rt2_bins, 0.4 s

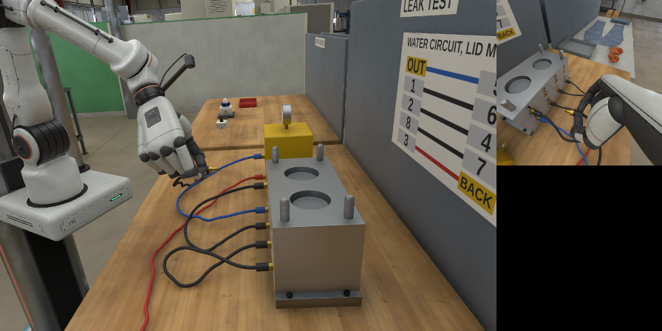R 618 23 163, 30 35 -89, 52 -84 -16, 0, tips 25 50 154, 26 80 156, 9 64 89, -14 61 79, -31 60 72. Base. Camera 1045 -530 464, -45 81 -38, 88 47 -6

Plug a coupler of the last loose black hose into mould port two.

0 185 126 89 127 128 118 255 128 128 128 128 128 128 128 128 128 128 128 128 128 128 128 128 128 128
